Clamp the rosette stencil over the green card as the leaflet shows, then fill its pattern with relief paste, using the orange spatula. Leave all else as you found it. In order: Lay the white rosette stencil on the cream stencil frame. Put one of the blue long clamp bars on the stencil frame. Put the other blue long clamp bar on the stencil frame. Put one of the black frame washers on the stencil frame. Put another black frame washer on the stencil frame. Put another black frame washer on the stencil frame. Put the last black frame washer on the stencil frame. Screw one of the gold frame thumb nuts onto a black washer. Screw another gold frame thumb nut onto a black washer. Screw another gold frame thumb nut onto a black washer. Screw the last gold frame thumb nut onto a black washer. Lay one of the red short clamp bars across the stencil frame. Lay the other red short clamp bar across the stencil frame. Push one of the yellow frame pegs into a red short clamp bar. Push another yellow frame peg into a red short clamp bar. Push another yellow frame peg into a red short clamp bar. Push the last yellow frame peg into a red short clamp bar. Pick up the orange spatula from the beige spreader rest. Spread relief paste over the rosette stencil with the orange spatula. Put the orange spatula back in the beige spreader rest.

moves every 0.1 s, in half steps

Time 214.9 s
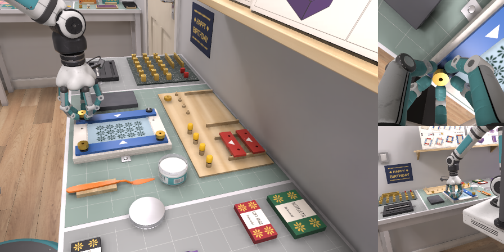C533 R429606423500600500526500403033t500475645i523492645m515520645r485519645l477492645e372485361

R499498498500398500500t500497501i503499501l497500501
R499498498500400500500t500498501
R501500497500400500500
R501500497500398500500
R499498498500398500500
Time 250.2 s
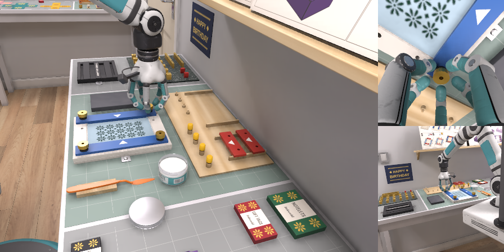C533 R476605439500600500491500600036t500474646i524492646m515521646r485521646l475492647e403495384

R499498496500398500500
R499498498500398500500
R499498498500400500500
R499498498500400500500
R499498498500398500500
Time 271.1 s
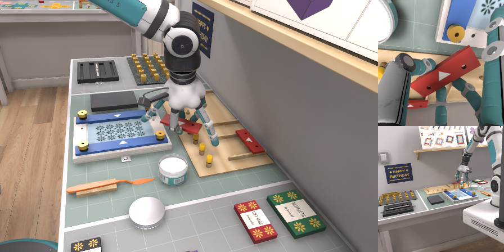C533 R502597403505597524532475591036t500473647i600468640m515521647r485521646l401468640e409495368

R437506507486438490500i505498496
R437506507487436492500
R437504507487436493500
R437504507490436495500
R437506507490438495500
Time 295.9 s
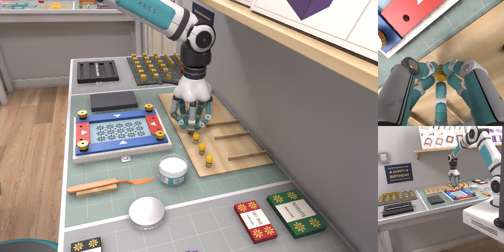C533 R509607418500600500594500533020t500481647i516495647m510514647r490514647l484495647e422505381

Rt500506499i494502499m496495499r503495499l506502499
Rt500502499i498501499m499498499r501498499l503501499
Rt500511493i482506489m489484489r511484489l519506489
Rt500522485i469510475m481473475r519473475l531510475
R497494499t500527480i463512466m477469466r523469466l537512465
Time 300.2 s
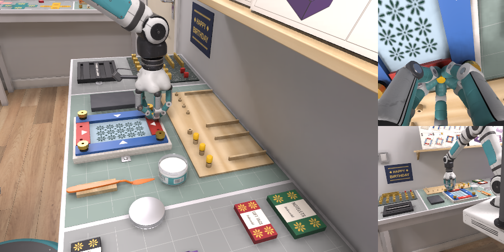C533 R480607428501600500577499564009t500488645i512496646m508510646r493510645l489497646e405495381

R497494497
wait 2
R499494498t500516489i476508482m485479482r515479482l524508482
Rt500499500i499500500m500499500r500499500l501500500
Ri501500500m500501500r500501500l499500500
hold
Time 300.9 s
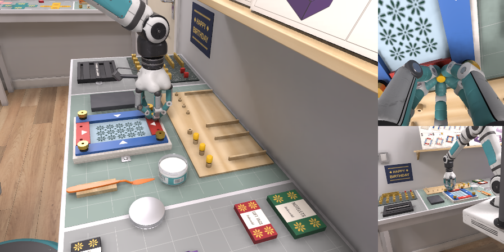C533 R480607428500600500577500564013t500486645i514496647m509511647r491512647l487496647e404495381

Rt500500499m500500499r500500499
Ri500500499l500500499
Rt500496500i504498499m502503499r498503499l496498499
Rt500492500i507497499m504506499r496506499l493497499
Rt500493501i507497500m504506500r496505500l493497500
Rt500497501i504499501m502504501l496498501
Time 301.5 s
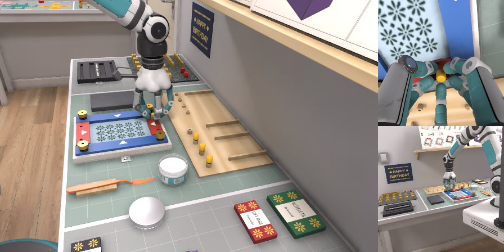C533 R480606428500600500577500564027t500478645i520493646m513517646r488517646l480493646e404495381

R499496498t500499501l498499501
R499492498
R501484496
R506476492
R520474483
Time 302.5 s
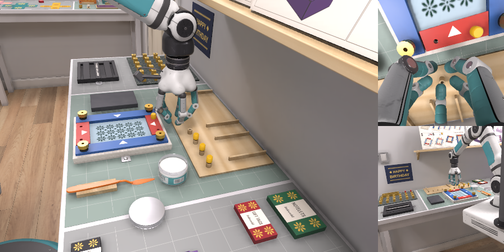C533 R500601415500600501577500564029t500478646i521493646m513518647r487518646l479493646e412498378

R575506445
R561508455
R543508470
R522506483
R508504491
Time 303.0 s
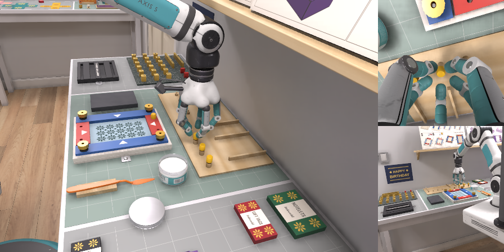C533 R512603406500600500577500564029t500478646i521493646m513518647r487518646l479493646e422504376

hold
R500500500500498500500
hold
R498498501500500500500
R497498499
hold
R497498499
hold
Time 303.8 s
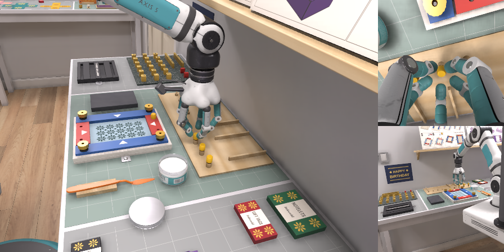C533 R512603406500600500576500565029t500478646i521493646m513518647r487518646l479493646e422504376

hold
hold
R499506498
R497512499
R497514499
R500510500t500501500i499500500m499498500r500500501l501501500
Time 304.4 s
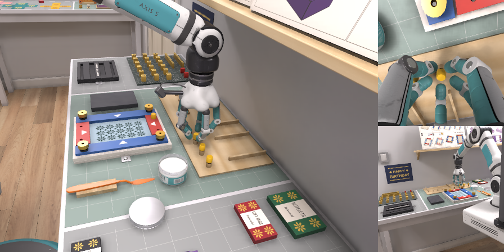C533 R512606406500600500576500565029t500478646i521493646m513518647r487518646l479493646e423504377

R499506498t500504500i495501500m497495500r502497501l504502500
R499502498t500508500i492502500m495493500r505494500l508503500
Rt500510500i491503500m497495500r506492500l510503500
Rt500504501i495502500m496495500r504495500l505501500
Rt500502500m498497499l503501499
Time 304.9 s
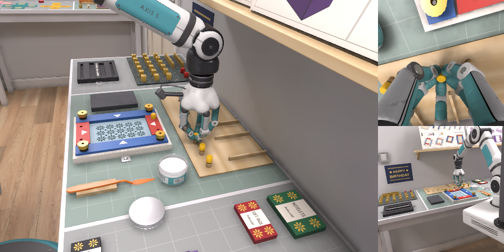C533 R512607406500600500576500565014t500486647i514495647m509512648r491512648l486496647e423505377

Rt500511492i483506488m488484487r511485488l518506488
Rt500523483i469510474m480473473r519473474l531510474
R497494499t500525481i467511470m479471469r521471469l534511470
R497488499t500528478i463512465m477468464r523469464l538512464
R496478499t500529476i462513461m476466460r524467460l539513460
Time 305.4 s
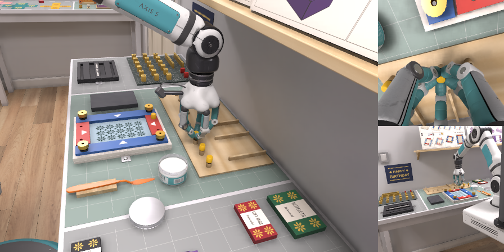C533 R512605406500600500576500565009t500488645i511496645m508510646r493510646l488496646e423504377

R489472499t500530475m475466459l540513459
R471470501i461513460r524467459
R453472502500502500500l540512460
R430480505500504500500
R414488506500504500500
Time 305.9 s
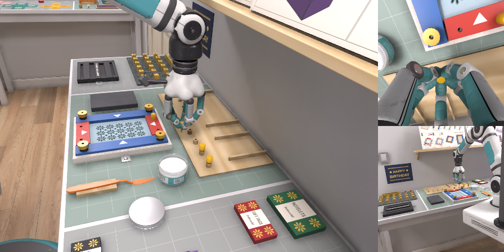C533 R500599407500600500577500563009t500488645i511496645m508510645r493510645l488497645e413498375

R403492506500504500500
R397494505
R397496505501504502500
R397498507501504502500
R397500507501504502500
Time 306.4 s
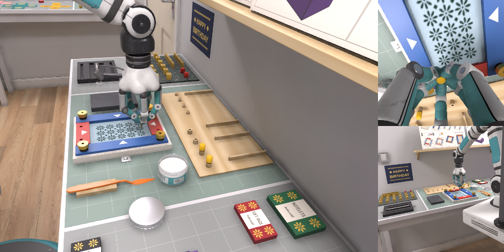C533 R472598409501600500580499561009t500488645i511496645m508510645r493510645l488497645e392489370

R399500505
R398500503500504500500i462514461l540511460
R399500505
R401502506501504502500
R405506505
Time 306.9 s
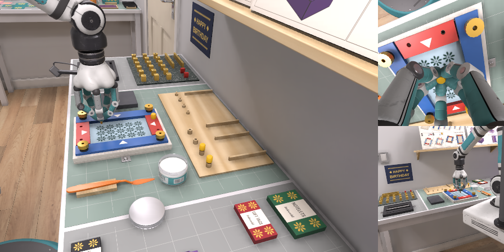C533 R444599411501600500582499558009t500488645i511496645m508510645r493510645l488497645e373485361

R419508503501504502500
R437508501
R461506502
R482504502
R494502500
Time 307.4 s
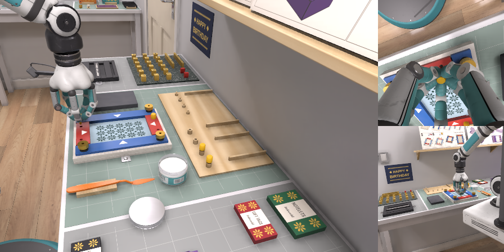C533 R431601411501600500582499557009t500488645i511496645m508510645r493510645l488497645e365486355

hold
Rm474467459l540510460
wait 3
R502500499
R504500499
hold
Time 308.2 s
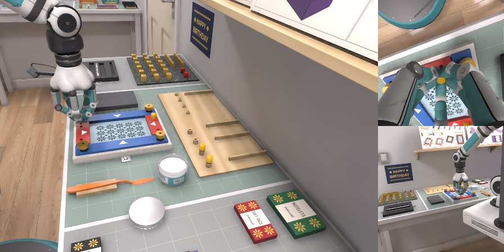C533 R432601411500600500582500557009t500488645i511496645m508510645r493510645l488496645e365486355

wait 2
R499500498
R497502499
R497506499
R499510498
R501510497
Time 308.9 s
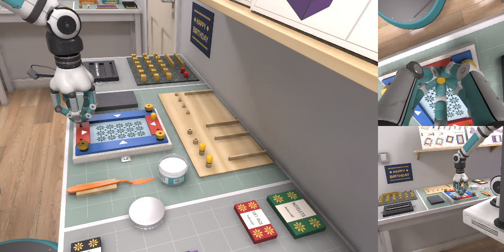C533 R431603411500600500582499557009t500488645i511496645m508510645r493510645l488496645e366486356

hold
R502502499
R502502499
R502506499
R499508498
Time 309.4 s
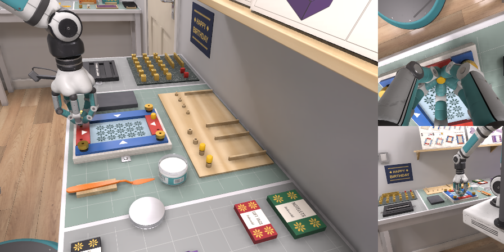C533 R432604412500600500582500557009t500488645i511496645m508510645r493510645l488496645e367485357

hold
hold
hold
R501504497
R501510497
R499516498
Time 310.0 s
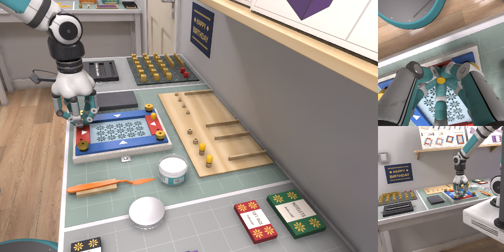C533 R432606411500600501582499557009t500488645i511496645m508510645r493510645l488496645e367485357

R499520498
R499524498
R499526498i461513460m475466459l540513460
hold
hold
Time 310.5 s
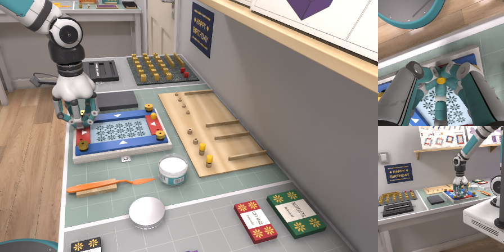C533 R432608412501600501582499557008t500488645i511496645m508510645r493510645l488497645e369485358

R499506498
R499496498
R499496498
R499496498
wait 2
Rt500516489i477508483m485480483r515480483l524507483
Rt500501500i499500500m500499500r500499500l501500500
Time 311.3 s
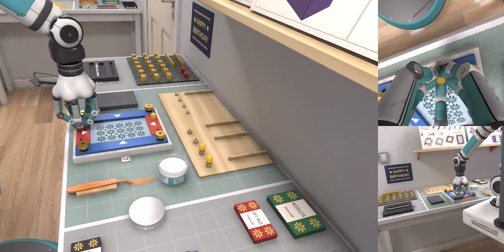C533 R432607412500600500582499557009t500488645i511496645m508510645r492510645l488497645e368485358

Rt500499500i501500500m501500500r500501500l499500500
Rm500500499
Rt500500499i500500499m500500499r500500499
Rt500500499i500500499l500500499
Rt500496499i504499499m502503499r498503499l496498499
Rt500492500i507498500m504505499r496505499l494497499
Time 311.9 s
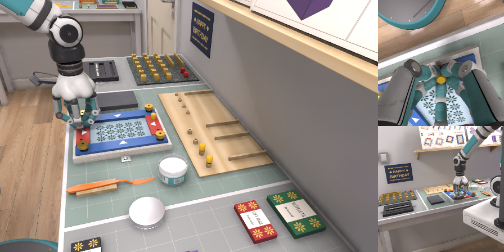C533 R432607412500600500582499557016t500485645i514495645m510513646r490513646l485496646e368485358

Rt500493501i507498501m504506500r496505500l494497500
Rm502504501r498503501l496498501
R501496497t500499501r499502501
R501490497i501500501m500501501l499500501
R504484499
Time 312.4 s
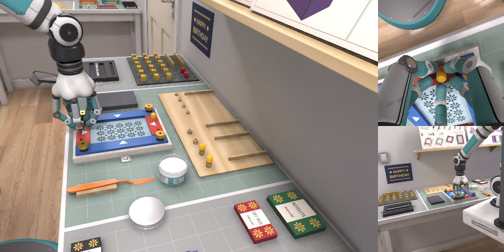C533 R432606411500600500582500557028t500478646i521493646m513518646r487518646l479493646e368485357

R510476497
R526472496
R547472496
R571480492501500502500
R591490490
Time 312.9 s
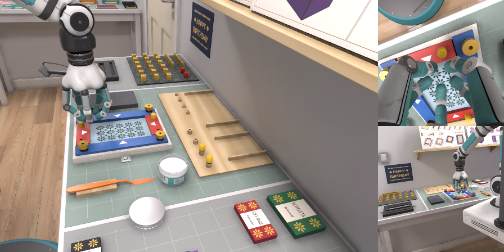C533 R442600411500600501582500557029t500478646i521493647m513518647r487518646l478493646e370485360

R603496486
R605498481
R604500478
R602502472
R602502470
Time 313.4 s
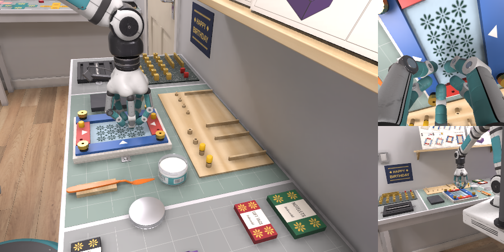C533 R470599406499600501582500557029t500478646i521493647m513518647r487518646l478493646e390488368

R603502467499500496500
R603504467
R602504470
R601504474
R599504475
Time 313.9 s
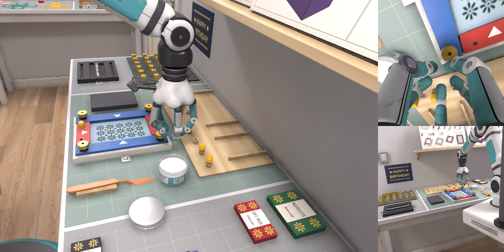C533 R499601398500600501582500557029t500478646i521493647m513518647r487518646l478493646e411496371

R588506479
R570508484
R549508489
R525506492
R510504497
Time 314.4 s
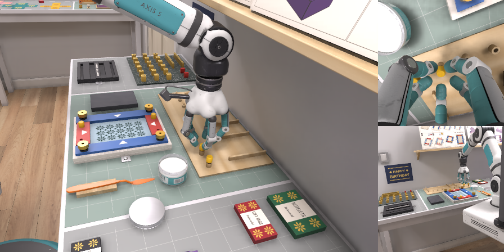C533 R517603394500600500582500557029t500478646i521493647m513518647r487518646l478493646e424504372

hold
R498498501500500500500
R497498499
hold
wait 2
R496496501
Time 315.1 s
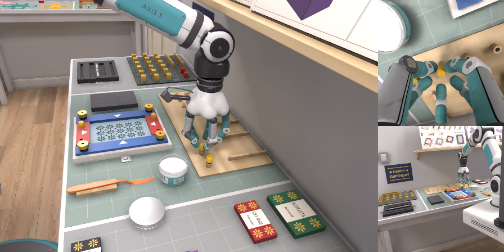C533 R517604394500600500582500557029t500478646i521493647m513518647r487518646l478493646e424504372

hold
R497498499
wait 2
R497506499
R497512499
R499512498
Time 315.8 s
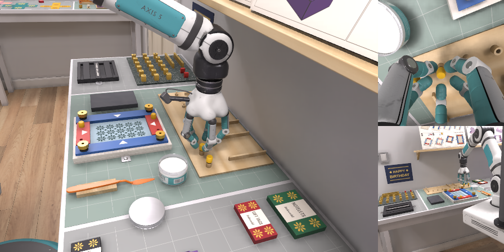C533 R516605394500600500582500557029t500478646i521493647m513518647r487518646l478493646e424505372

R499510498t500501500i498501500m499499500r500499500l501500500
R497506499t500504500i495502500m497496500r502497500l505501500
R497502499t500508500i492503500m495493500r504494500l508502500
Rt500510500i495502500m494492500r506492500l510503500
Rt500504501i494502500m497495500r503496501l505502500
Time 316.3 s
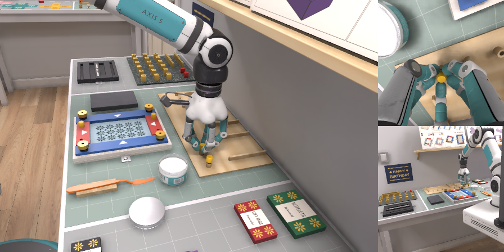C533 R516607394500600500582500557015t500485646i515495647m509513647r490513647l485495647e425505372

Rt500504500i495502500m497496500r503496500l505502500
Rt500507496i490503494m493491493r506492494l510503494
Rt500518487i476508481m484478480r515479481l525508481
R499496498t500520485i473509477m482475476r517476477l528509477
R497488499t500515491i480507486m487481485r512482486l521508485
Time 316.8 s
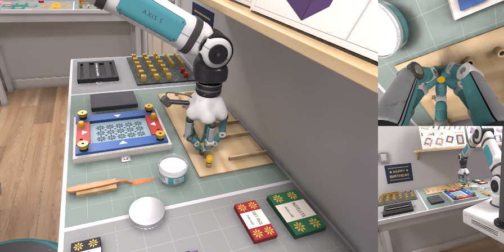C533 R517607394500600500582500557010t500488645i512496646m507511646r492511646l488495646e425505372

R496478501t500519487i475509480m483477479r516478480l526510479
R491470505500498500500t500522485i471510477m481474475r518475476l529511476
R475470514500490500500
R457474524500480500500l530511475
R438480536500470500500
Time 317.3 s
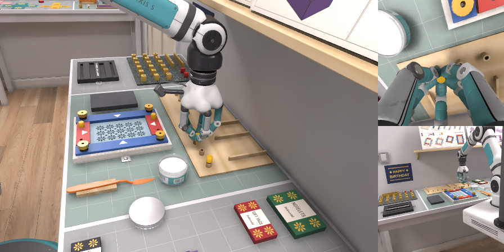C533 R511600397500600500578500563009t500488645i511496646m507511646r492511646l488496646e419501373

R424488545500464500500
R417496549500460500500
R417500549500460500500
R428504544500466500500
R446508534501474502500i472510477l529511476
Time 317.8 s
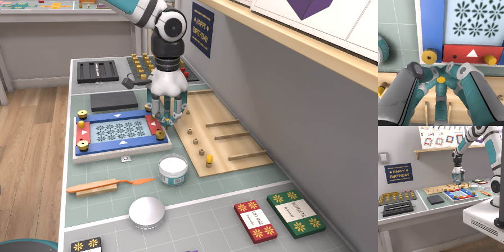C533 R490599410501600500551500586009t500488645i511496646m507511646r492511646l488496646e405494374

R466508519501484502500
R482506508501492502500r517474476
R492502502500496500500
hold
R499498498
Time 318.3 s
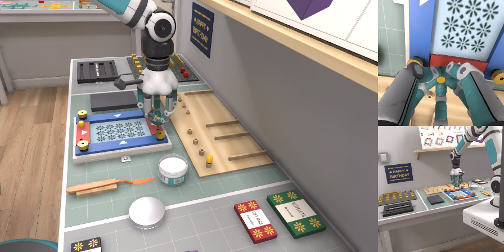C533 R485601413500600500543500590009t500488645i511496646m507511646r492511646l488496646e403493375

hold
hold
R499502498
R499506498503500501500
R499510498
R501514496
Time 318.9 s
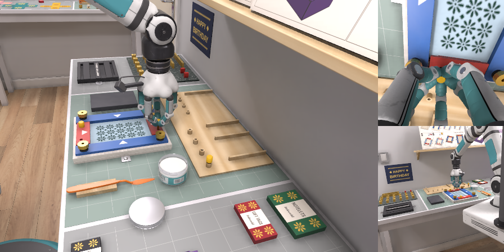C533 R486603413500600501543499590009t500488645i511496646m507511646r492511646l488496646e403493375

R499512496
R499508498
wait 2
Rt500523484i471511476m481472473r518473474l531513474
Rt500523483l531513473
R499500498
R501500497
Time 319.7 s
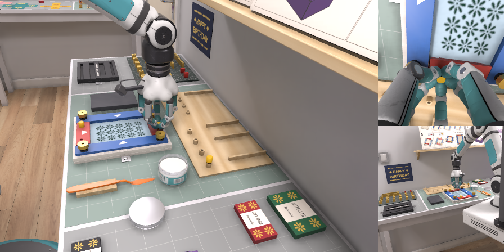C533 R486605413500600501543499590009t500488645i511496645m507511646r492511646l488496646e404494375

Rm481471472r518472473
Rt500526480i467512470m478468466r521469467l535514467
Rt500529477i463513465m476466461r522466462l538514462
Rt500530475i462513462m475465458r523465460l539515459
R499502498t500525480i468512471m479469467r520469468l534513468
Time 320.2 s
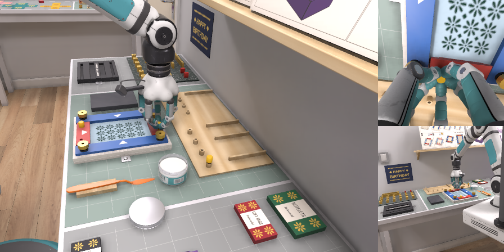C533 R486605413500600501543499590009t500489645i511496645m507511646r492511645l489496645e405494375

R499508498t500521485i472510478m482472474r517473475l530512475
R497514499t500525482i468511473m479469468r520470470l533513470
R497520499t500528478i465512467m477466462r522467464l536514464
R499524498t500530475i462513462m475464457r524465459l539515459
R499526496i461513459m475465457r524466459l540513458
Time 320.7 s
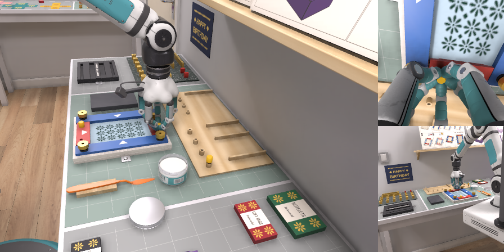C533 R486606413500600501543499590009t500489645i511496645m507511646r493511645l489496645e405494376

R499528496l540513459
R499520498i461513460m475465458
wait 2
R499508498
R499496498
R499494498
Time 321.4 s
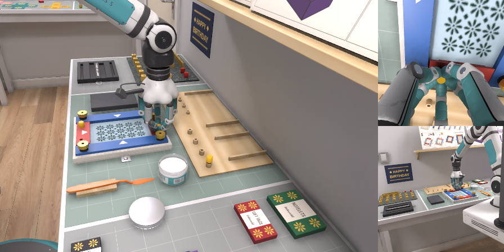C533 R486607413500600501543499590009t500489645i511496645m507511646r493511645l489496645e405494376

Rt500528477i463512463m476466461r523467463l538513462
Ri462513462r523467462
Rt500530476i461513460m475465458r524466460l539514459
Rt500524483i468511472m479471471r520472472l533511472
Rt500509495i487504492m492489492r508489492l513504492
Rt500499500i499500500m500499500r500499500l501500500
Ri500500499m500500499r500500499l500500499
